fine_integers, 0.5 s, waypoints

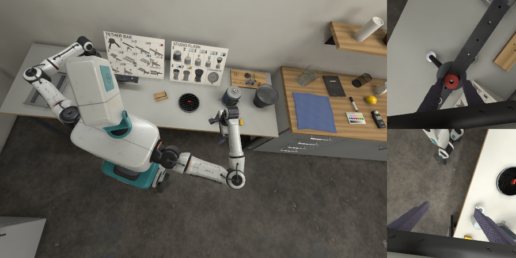R 329 -430 254, 0 0 -100, 90 43 0, 128. L 461 450 148, 0 0 -100, 52 86 0, 49. Base. Camera -97 -305 1218, 37 2 -93, 35 -93 12
32869,-42968,25381,16784,26546,13,12800,46101,45046,14816,-8431,-30254,-25,4897,0,0,0

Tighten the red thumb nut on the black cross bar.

32856,-42968,25344,16782,26548,13,12800,46108,45051,14808,8419,-30263,-51,4896,-8,-2,-4
